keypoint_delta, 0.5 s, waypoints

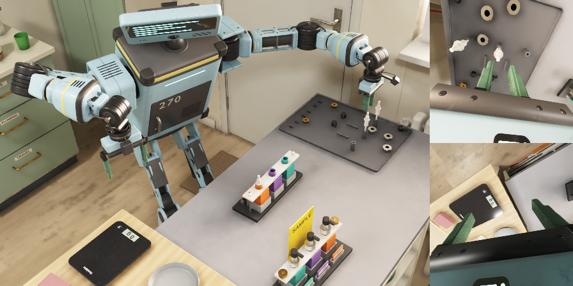R -332 1037 1185, 0 100 0, 83 0 55, 110. L 530 1187 1654, 0 100 0, -66 0 -75, 28. Base. Camera 1362, -4 63 78, 100 6 0

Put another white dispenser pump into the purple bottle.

R500500500500501501500501501 L505514503502500502502500502 B500500500
